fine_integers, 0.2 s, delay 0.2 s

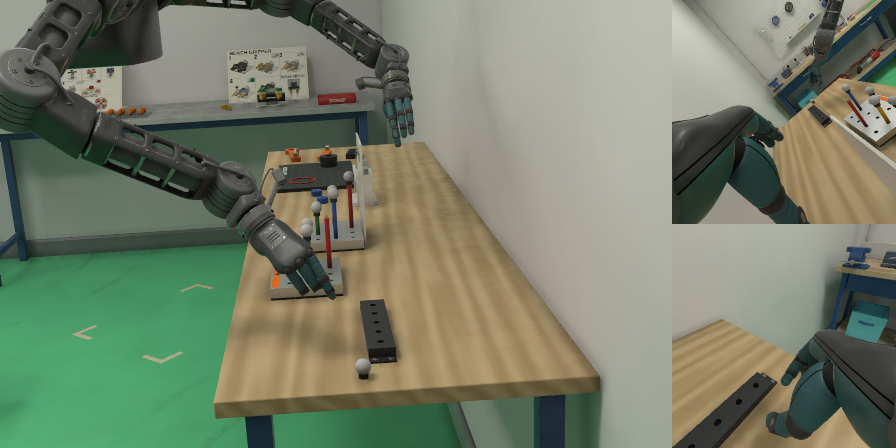R 395 -523 108, 49 19 -85, 35 -94 0, 22, tips 15 21 124, 15 73 125, 6 43 74, -10 40 66. L 582 61 243, 7 -35 -93, 7 94 -34, 96, tips 15 12 123, 21 -106 124, 4 -106 125, -13 -107 122. Camera 397 -1871 585, 2 96 -27, 100 -3 -6
39499,-52322,10849,-28849,-5134,-8142,2232,1536,2073,12370,1535,7281,12508,648,4330,7383,-984,4042,6556,58249,6137,24285,801,30090,-5390,9600,1505,1199,12309,2109,-10569,12422,398,-10623,12529,-1253,-10686,12156

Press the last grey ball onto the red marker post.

40809,-61639,8293,-29356,-3388,-8487,2223,1504,2039,12363,1534,7264,12505,647,4336,7399,-982,4023,6521,58244,6127,24276,803,30095,-5390,9600,1505,1199,12309,2110,-10569,12422,398,-10623,12529,-1253,-10686,12156
